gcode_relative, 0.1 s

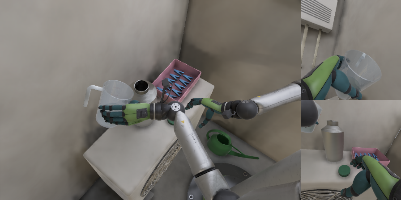R 423 39 103, 24 48 -84, 96 -24 14, 83, tips 15 -2 124, 21 96 125, 4 96 125, -13 96 122, -28 97 106. L 627 300 258, 87 25 -42, 0 -86 -52, 96, tips 15 9 124, 21 -107 123, 3 -99 125, -13 -97 122, -28 -97 106. Camera 256 493 908, 38 -39 -84, -70 -71 1

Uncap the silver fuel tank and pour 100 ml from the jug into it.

T1 G91 G1 X0.0 Y0.0 Z0.0 A0.0 B0.0 C0.0 S83.3
T2 G91 G1 X0.0 Y-4.7 Z4.6 A3.9 B0.2 C0.0 S82.2
T2 M100 (ring) 0.0 -1.6 0.1
